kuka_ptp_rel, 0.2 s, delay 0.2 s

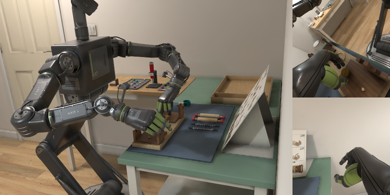R joints 14 63 -15 110 34 -35 74, 562 -340 175, 55 46 -70, 82 -44 36, 19, tips 15 23 124, 16 71 126, 7 44 74, -10 40 66, -22 39 59. L joints 78 32 -92 91 114 -63 -66, 418 39 65, 0 0 -100, 44 90 -1, 31, tips 15 -24 124, 24 -69 125, 6 -70 125, -10 -41 65, -21 -40 59. Torso joints 405. Base. Camera 927 -1214 608, -41 85 -31, 91 41 -9

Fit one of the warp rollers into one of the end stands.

R: GRIP(18.9)
L: PTP_REL {A1 0.03, A2 0.00, A3 0.03, A4 0.06, A5 -0.01, A6 -0.01, A7 0.09}
L: GRIP(31.1)
L: SET_thumb({thumb_x -0.9, thumb_y 2.0, thumb_z 0.6})
L: SET_index({index_x -0.5, index_y -3.0, index_z 1.0})
L: SET_middle({middle_x 0.0, middle_y 2.1, middle_z -1.0})
